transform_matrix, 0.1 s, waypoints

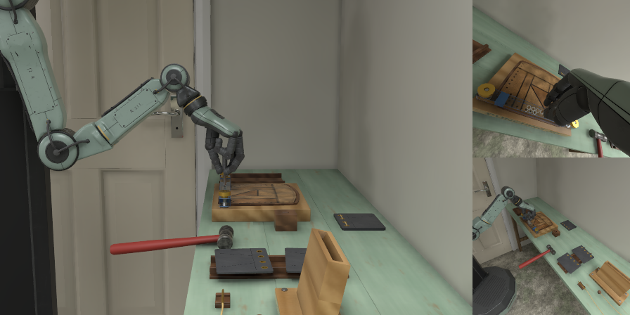R 362 427 928, 0 0 -100, 75 66 0, 2, tips 20 44 148, 30 65 150, 8 65 150, -14 51 67. Base. Camera 1588 -480 1210, -78 60 -16, 61 79 0
matrix: -0.656 0.755 0.000 0.362 0.755 0.656 -0.004 0.427 -0.004 -0.003 -1.000 0.928; gripper: 0.002; thumb: 0.020 0.044 0.148; index: 0.030 0.065 0.150; middle: 0.008 0.065 0.150; ring: -0.014 0.051 0.067
base: 0.000 0.000 0.000

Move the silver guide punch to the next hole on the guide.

matrix: -0.654 0.756 -0.002 0.361 0.756 0.654 -0.002 0.427 0.000 -0.003 -1.000 0.928; gripper: 0.000; thumb: 0.020 0.053 0.145; index: 0.030 0.063 0.148; middle: 0.008 0.061 0.148; ring: -0.014 0.051 0.068
